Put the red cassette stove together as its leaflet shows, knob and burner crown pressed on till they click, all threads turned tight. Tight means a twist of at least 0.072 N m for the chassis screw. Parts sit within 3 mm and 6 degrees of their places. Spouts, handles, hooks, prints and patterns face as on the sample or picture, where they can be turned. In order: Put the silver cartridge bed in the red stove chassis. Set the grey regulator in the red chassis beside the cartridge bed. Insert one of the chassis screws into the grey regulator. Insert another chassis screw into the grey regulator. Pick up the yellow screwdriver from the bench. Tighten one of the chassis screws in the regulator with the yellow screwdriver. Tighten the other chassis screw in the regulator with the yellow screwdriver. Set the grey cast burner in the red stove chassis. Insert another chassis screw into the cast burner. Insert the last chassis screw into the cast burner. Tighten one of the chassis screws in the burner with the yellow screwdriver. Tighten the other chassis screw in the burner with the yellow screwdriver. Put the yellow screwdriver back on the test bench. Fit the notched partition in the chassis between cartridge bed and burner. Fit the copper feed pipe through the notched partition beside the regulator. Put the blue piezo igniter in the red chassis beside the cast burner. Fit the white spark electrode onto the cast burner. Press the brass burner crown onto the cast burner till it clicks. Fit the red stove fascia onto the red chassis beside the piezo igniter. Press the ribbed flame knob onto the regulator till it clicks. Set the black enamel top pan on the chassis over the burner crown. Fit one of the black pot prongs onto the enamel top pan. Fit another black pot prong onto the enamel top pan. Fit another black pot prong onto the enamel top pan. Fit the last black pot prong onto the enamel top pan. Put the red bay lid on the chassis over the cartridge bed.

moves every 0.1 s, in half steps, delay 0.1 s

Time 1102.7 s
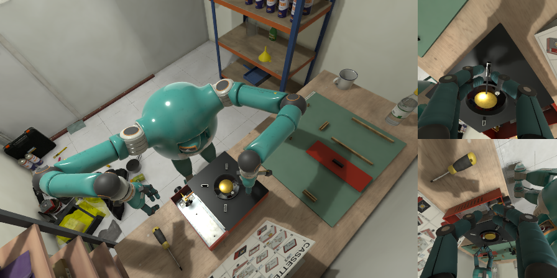C556 R424692311527596507469502595017t500482645i512517647m488516646e340657323 L513712331501600506495506400011t500515645i512486646m488486646e559661386

L500494500
L502486499
L502478499
L500474500
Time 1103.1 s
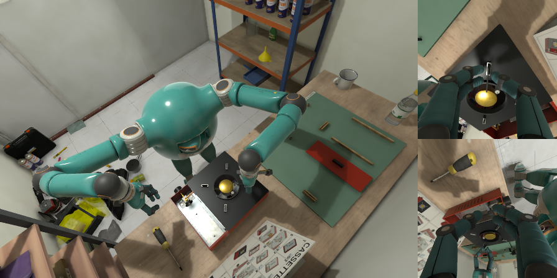C556 R424692311527596507469501595017t500482645i512517647m488516646e340657323 L513709331501600506495506400011t500515645i512486646m488486647e559660386

L498482501
Le499490503
L500500500501500502500
hold
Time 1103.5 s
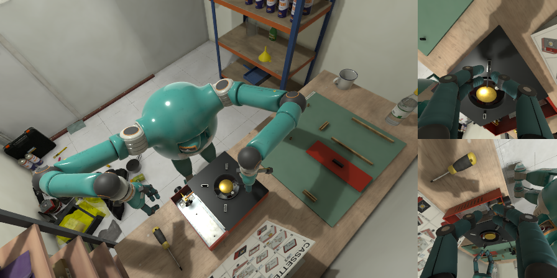C556 R424692311527596507469502595017t500482645i512517647m488516646e340657323 L513707331500600506495506400011t500515645i512486646m488486647e558659386

hold
L506496506500496500500t500501500i500499500m500499500
L513492519499490498500
L526490540497478499500
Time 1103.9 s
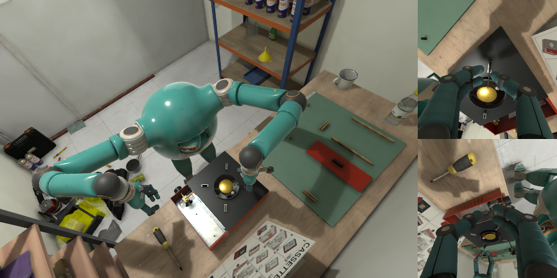C556 R424692311527596507469501595017t500482645i512517647m488516646e340657323 L514706333500600506498506400012t500515645i512486646m488486647e559658388

L541492560498468501500
L552498576498458501500
L557504585500454500500
L559506586500452500500
